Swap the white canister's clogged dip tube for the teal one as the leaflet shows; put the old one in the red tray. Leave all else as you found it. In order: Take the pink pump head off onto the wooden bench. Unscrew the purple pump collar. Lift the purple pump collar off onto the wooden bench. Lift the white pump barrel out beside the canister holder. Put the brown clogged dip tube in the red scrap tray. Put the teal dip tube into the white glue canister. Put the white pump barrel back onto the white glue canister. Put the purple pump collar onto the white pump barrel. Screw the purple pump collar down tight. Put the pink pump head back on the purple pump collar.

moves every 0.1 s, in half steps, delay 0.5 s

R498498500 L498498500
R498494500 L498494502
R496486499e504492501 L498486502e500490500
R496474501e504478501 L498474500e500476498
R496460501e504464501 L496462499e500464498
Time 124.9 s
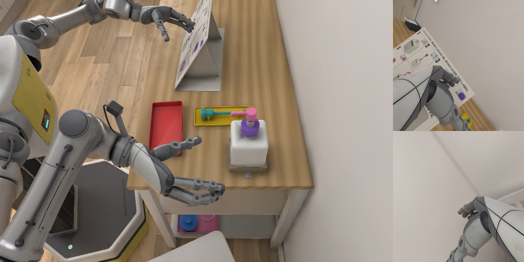C554 R493632323591528530531502405103t509490633i525612635m507613635r489613631e400632259 L470662473567534434436481426104t509510633i525388635m507387635r489387631e372682546

R498452500e506462501 L496452499e502456498
R498442500e506458501 L498442502e506448501
R498446500e506460501 L498446500e506452499
R496454499e504462501 L498454500e502458498
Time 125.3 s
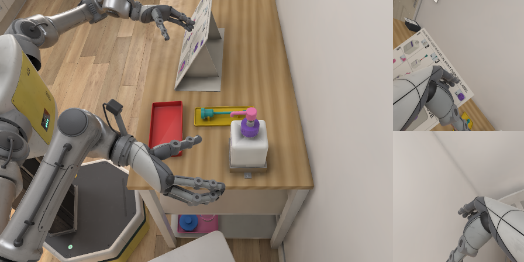C554 R493630323591528530531502405103t509490633i525612635m507613635r489613631e400632259 L470661473567534434436481426104t509510633i525388635m507387635r489387631e372682546

R496454499e504460501 L498454500e500458498
R498452502e506458501 L498452502e500456500
R498452502e506460501 L498454502e500456500
R498454500e504460501 L498456502e500458500
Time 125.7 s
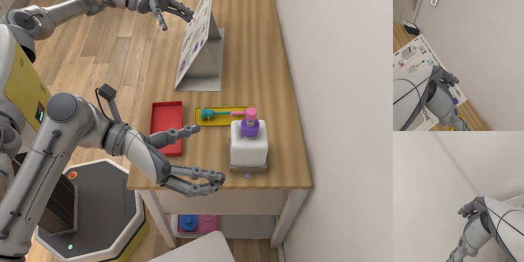C554 R493620323591528530531502405103t509490633i525612635m507613635r489613631e400623259 L470650473567534434436481426104t509510633i525388635m507387635r489387631e373672546

R496456499e504460501 L498456500e502458498
R496454499e504460501 L496454499e502456498
R496456499e506462501 L496456499e500458498
R498454500e506460501 L498454502e500458498
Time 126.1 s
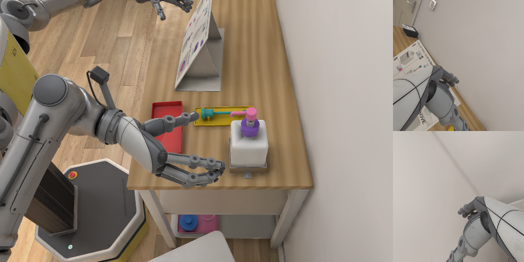C554 R493610323591528530531502405103t509490633i525612635m507613635r489613631e400613259 L470641473567534434436481426104t509510633i525388635m507387635r489387631e373663546

R498454502e506458501 L498452502e500456498
R498454502e504458501 L498454500e500456500
R496460499e504460501 L498462500e498460500
R496470499e502468500 L498472500e496470499
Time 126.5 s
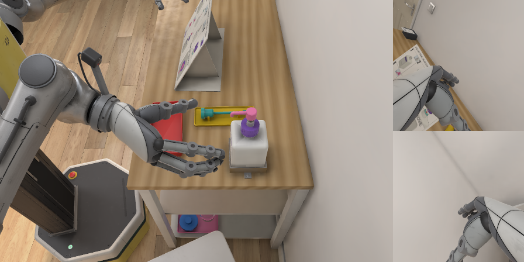C554 R493601323591528530531502405103t509490633i525612635m507613635r489613631e400604259 L470632473567534434436481426104t509510633i525388635m507387635r489387631e373653546

R496484499 L496484501
hold
hold
hold
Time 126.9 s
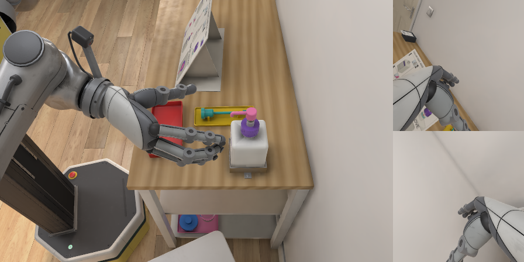C554 R493592323591528530531502405103t509490633i525612635m507613635r489613631e401595259 L470622473567534434436481426104t509510633i525388635m507387635r489387631e373644546

hold
hold
L498498500 B505504505
L498498500 B515513517
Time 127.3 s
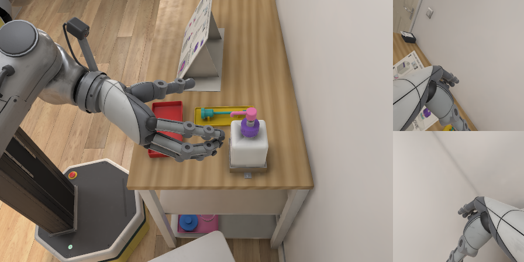C554 R493589323591528530531502405103t509490633i525612635m507613635r489613631e400590259 L470620473567534434436481426104t509510633i525388635m507387635r489387631e372640547

B527522530
B532527536
B530525533
B521517523
hold
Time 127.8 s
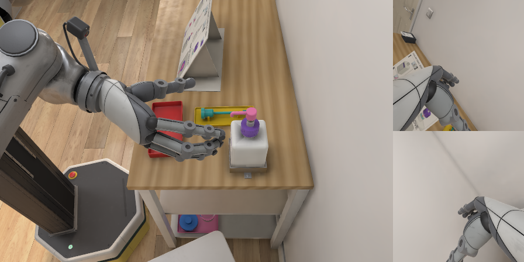C554 R493589324591528531531502405103t509490633i525612635m507613635r489613631e401590260 L470620474567534434436481425104t509510633i525388635m507387635r489387631e372640547

hold
hold
hold
hold
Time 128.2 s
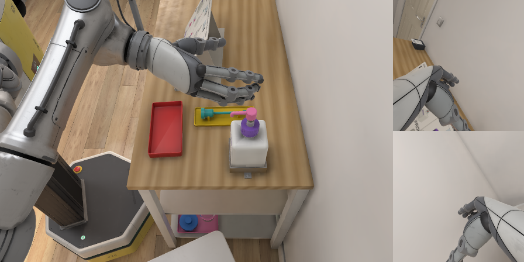C554 R510590354587529539540502408103t509490633i525612635m507613635r489613631e424591279 L473621501573534440443480420104t509510633i525388635m507387635r489387631e367640563

hold
hold
hold
hold
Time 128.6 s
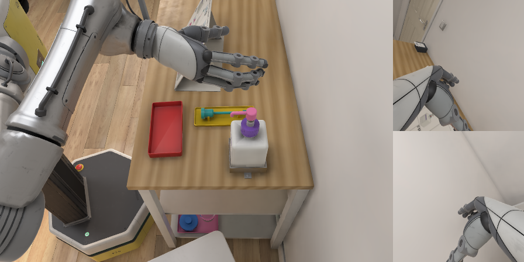C554 R510589356587528540541502409103t509490633i525612635m507613635r489613631e425589282 L470619502574534442444481419104t509510633i525388635m507387635r489387631e367639565

hold
E499501
E486513
E462535
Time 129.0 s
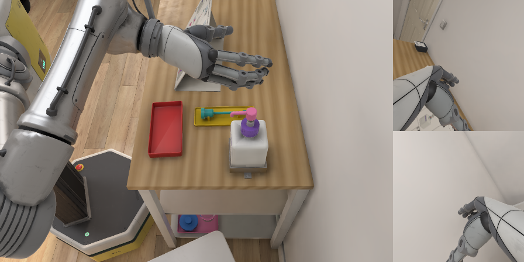C554 R512589358587529540542502409103t509490633i525612635m507613635r489613631e427590283 L473620504574534441445480419104t509510633i525388635m507387635r489387631e366640565

E439557
E430565
E444552
hold
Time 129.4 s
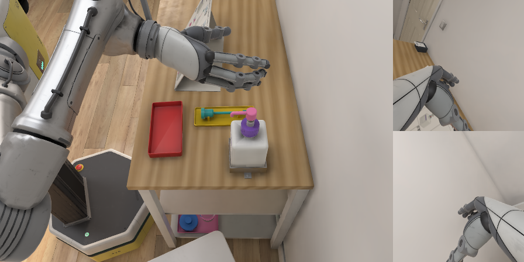C554 R511589357587528540541502409103t509490633i525612635m507613635r489613631e427590282 L472620503574534442445481419104t509510633i525388635m507387635r489387631e367640565

hold
hold
hold
hold
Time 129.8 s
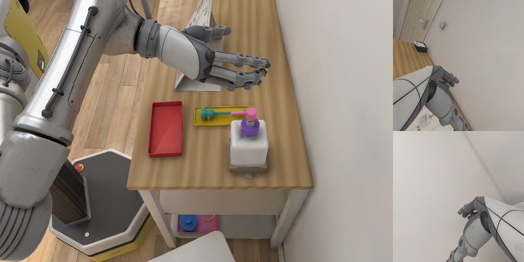C554 R511589357587528540541502409103t509490633i525612635m507613635r489613631e426590282 L472620503574534442445481419104t509510633i525388635m507387635r489387631e367640565

hold
hold
hold
Rr499486501
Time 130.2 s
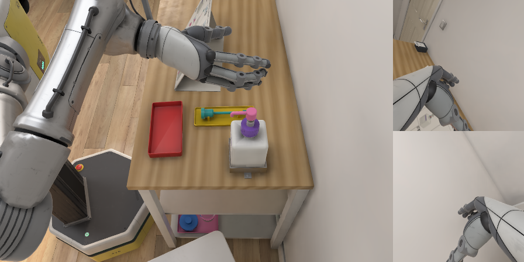C554 R511589357587528540541502409103t509490633i525612635m507613635r489613631e427590282 L472620504574534442445481419104t509510633i525388635m507387635r489387631e367640565

Rr499458493
Ri501500500r500435464
Rr501449445
Rr502475454
hold
Rr501499493
Rt500503501i500499500m500499500r500501495
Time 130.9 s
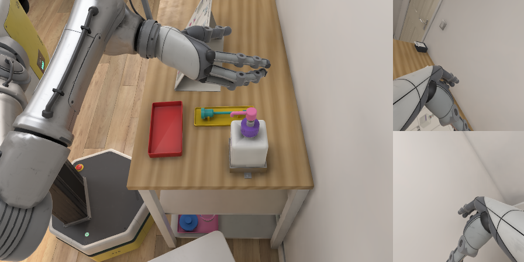C554 R511589357587528540541502409103t509490633i525612635m507613635r488582629e427590282 L472620504574534442445481419104t509510633i525388635m507387635r489387631e367640565

R498506504498500502500t501506501i500495501m500496500
R498518508496500506500t501509500i500492500m500492500
R502542518494502514500t502510500i500491500m500490500
R507566526491504524500t502509500i500490500m500490500
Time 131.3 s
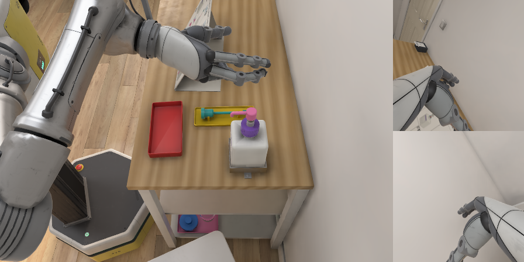C554 R511589357587528540541502409103t509490633i526612635m507613635r489542576e427590282 L472620504574534442445481419104t509510633i525388635m507387635r489387631e367640565

R509584534489504530500t502510500i500490500m500490500
R509590538487504532500t502510500i500490500m500489500
R509592540485504532500t502511500i500490500m500489500e565526551
R509592540485504532500t502510500i500490500m500489500e555500547
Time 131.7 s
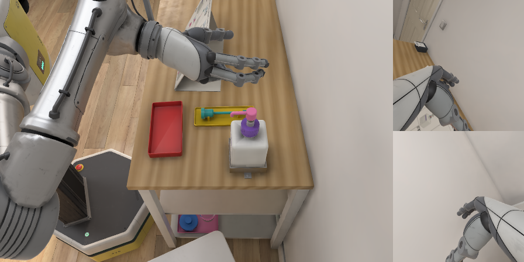C554 R511592358586532540541502409091t510498634i526605636m506607635r489543572e428591283 L472620503574534442445481419104t509510633i525388635m507387635r489387631e367640565

R509592538487504532500t500501500i500499500m500499500e551490551
R509594538487504534500t500511499i499495499m500495499r500500498e551490555
R511594538487504534500t500499500i500498500m500498500r500500499e551492559
R511594538487504534500t500502500i500495500m500495500r500500501e549494559
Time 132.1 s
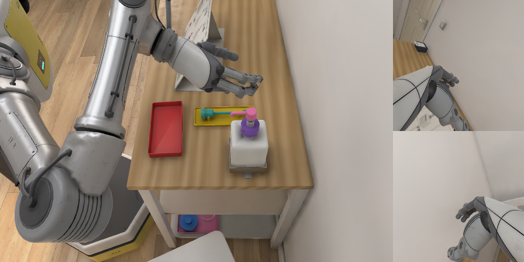C554 R513611365578553534538503408066t512510634i526592635m506593635r489543572e442602290 L472620503574534442445481419104t509510633i525388635m507387635r489387631e367640565

R511590536487502532500t500505500i500497500r500500501e547492565
R511584534487502530500t501520497i499491499m500492498r500500498e543494563
R507566526489502524500t500499500i500499500m500499500r500500499e535498555
R504544518492502516500t499494501r500500501e523494538
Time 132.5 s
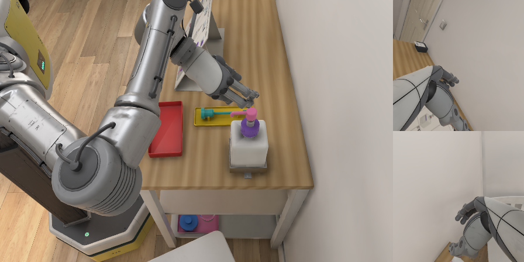C554 R516632373564573525534502406049t514520634i525585635m506586635r489543570e453601301 L472620504574534442445481419104t509510633i525388635m507387635r489387631e367640565

R500522508498502508500e513492524
Rr500500501
Rt500499500
hold
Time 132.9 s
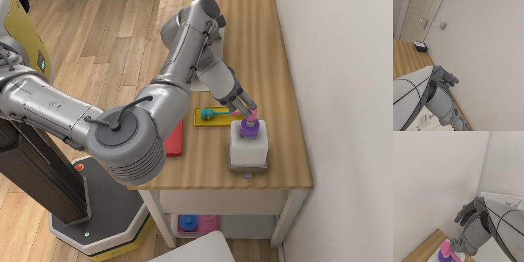C554 R518652380546587516532500405032t515530633i525578635m506579634r489543570e462599313 L472620504574534442445481419104t509510633i525388635m507387635r489387631e366640565

hold
hold
hold
hold
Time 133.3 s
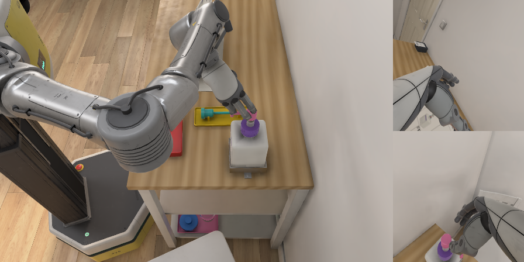C554 R518656382542590514531500405045t514520634i525581635m506582635r489543572e465598319 L472620504574534442445481419104t509510633i525388635m507387635r489387631e366640565

hold
R500504500
R504514502
R508532506
R514544510t500502500i500499500m500499500
R516548512t501506500i500495500m500495500
R516544510
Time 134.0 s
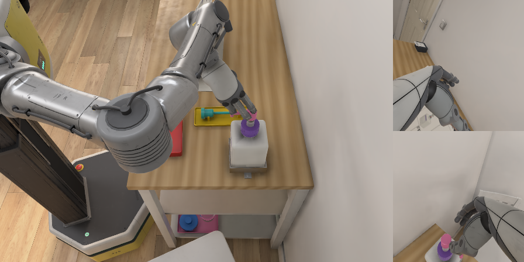C554 R518656382542590514531500405045t514520634i525581635m506582635r489543572e465598319 L472620504574534441445481419104t509510633i525388635m507387635r489387631e366640565

R510530506t501505500i500495500m500495500
R506518502t501504500i500495500m500495500
Rt501504500i500495500m500495500
Rt501505500i500495500m500495500
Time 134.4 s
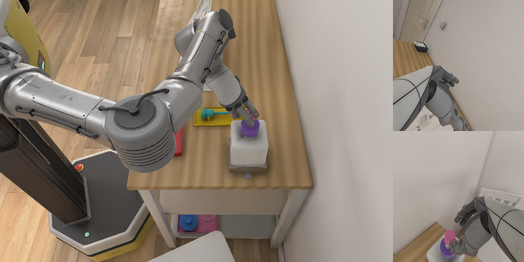C554 R521664383542590514531500405044t514521634i525580635m506581635r489543572e467601321 L472620504574534442445481419104t509510633i525388635m507387635r489387631e366640565

Rt500499500i500495500m500495500
Ri500495500m500495500
Ri501500500m500495500
Rt502516496i499494498m500495498r500500499
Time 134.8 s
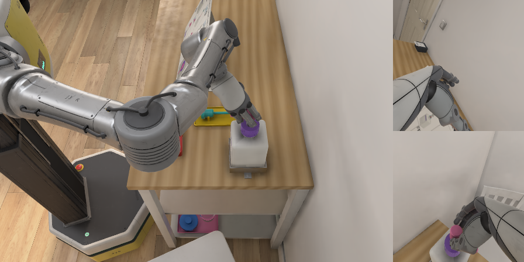C554 R523670384542590514531500405031t515527634i525573635m506574635r489543572e468605323 L472620504574534442445481419104t509510633i525388635m507387635r489387631e366640565

Rt503530491i498488496m500490495r500500497
Rt503532489i498486495m500488494
Rt502527491i498487496m500489495r500500497
Rt502527491m499488495r500500497
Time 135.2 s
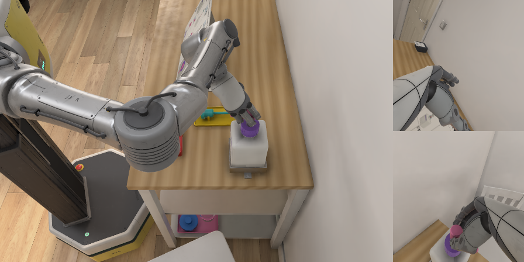C554 R523670384542590514531500405026t515526635i526569636m506569635r489543572e468606323 L472620504574534441445481419104t509510633i525388635m507387635r489387631e366640565

R498494498t502526492r500500497
R498482498t502527491r500500497
R498468498t502529490i498486495r500501497
R498462498500500500500t503532488i498484494m500486493r500501497
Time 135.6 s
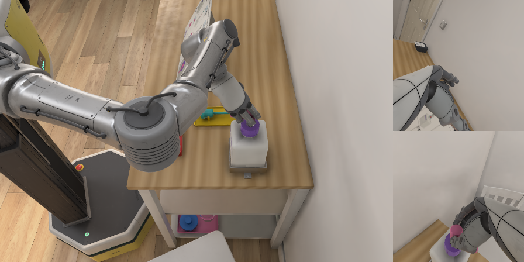C554 R523670385542590514531500405022t515530634i526568635m507568635r489543569e468606323 L472620504574534441445481419104t509510633i525388635m507387635r489387631e366640565

R496470498t503535486i497482494m500484493r500501497
Rt504537485i497481493m500484492
R500496500t503537485r500501498
Rt503536485
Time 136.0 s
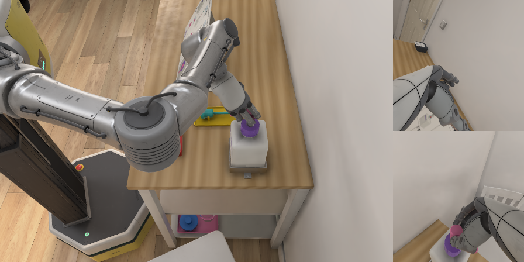C554 R523669384541590514531500405022t515530634i526569635m506568635r489544565e468605323 L472620504574534442445481419104t509510633i525388635m507387635r489387631e366640565

Rt503536485r500502499
R494496498t503536485
R486488498t503536485m499483492
R474480501500502500500t503536485
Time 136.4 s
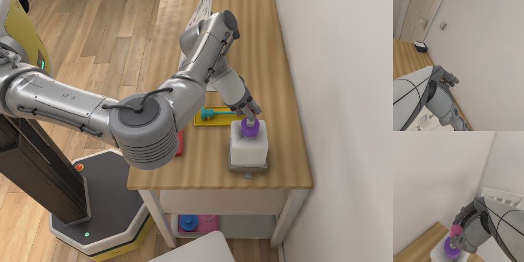C554 R523664384542590514531500405021t515531634i526568635m507568635r489545562e468603323 L472620504574534442445481419104t509510633i525388635m507387635r489387631e366640565

R444486505500508500500t503536485e504474514
R416502508500512500500t503536485e506460522
R416530506500514500500t503536485e511470530
R434556497498514502500t503536485e515490536
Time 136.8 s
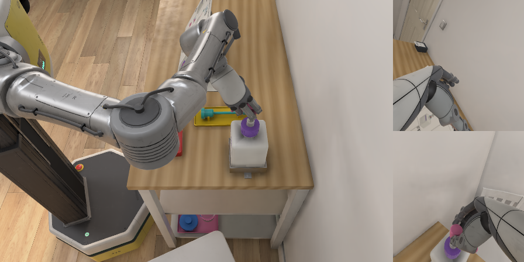C554 R523664384541590514531500405021t515531634i527568635m507568635r489547560e468603323 L472620504574534441445481419104t509510633i525388635m507387635r489387631e366640565

R454582489498516502500t503536485e517512532
R468598483500516502500t503536485e515542524
R472606481500514502500t503536485e512562520
R474602481500514502500t503536485e510568516
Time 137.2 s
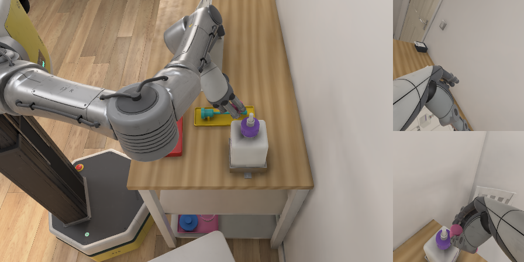C554 R511663385543590512526500403021t515531634i527568635m507568635r489547560e468597324 L472620504574534441445481419104t509510633i525388635m507387635r489387631e366640565

R472602483500514500500t503536485e508568516
R472602483500514500500t503536485
R472602483500514500500t503536485
R474602483500514500500t503536485
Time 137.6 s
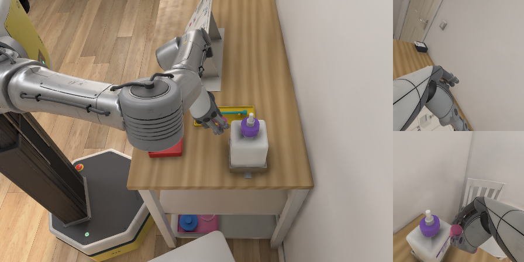C554 R502681383544590507515500401021t515531634i527568635m507568635r489547560e471600329 L472620504574534441445481419104t509510633i525388635m507387635r489387631e366640565

R478596484500512500500t503536485
R482586488500508500500t502528490i497486495m499487494
R488566492t500510498i499495499m500496499
R494544496t500499500i500501500m500501500
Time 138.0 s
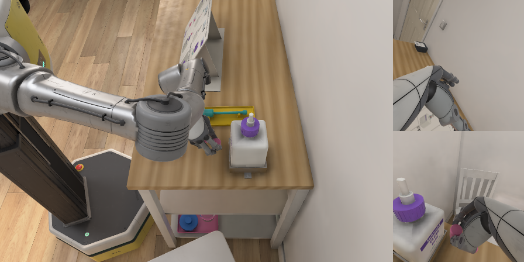C554 R496702379544590502505500400021t515531634i527568635m507568635r489547560e472614333 L472620504574534442445481419104t509510633i525388635m507387635r489387631e367640565

R498524498502500500500
R498510500i500501500m500501500
R498502500t500500499i500501500
Rt500498500i500503500m500503500
